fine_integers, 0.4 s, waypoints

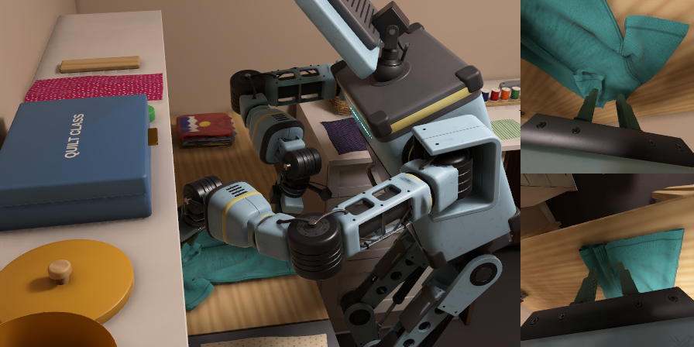R 355 -10 81, 21 -26 -94, 5 97 -26, 34. L 600 64 90, 25 -36 -90, 76 64 -4, 34. Base. Camera 601 1244 990, -13 -85 -52, -99 16 -1
35500,-969,8059,297,29020,-3846,3412,59974,6390,9042,11386,24807,-3156,3379,0,0,0

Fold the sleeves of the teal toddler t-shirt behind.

36238,3544,11245,-12,29276,-827,3412,57468,11783,11994,5830,28006,-1067,3379,6,0,0
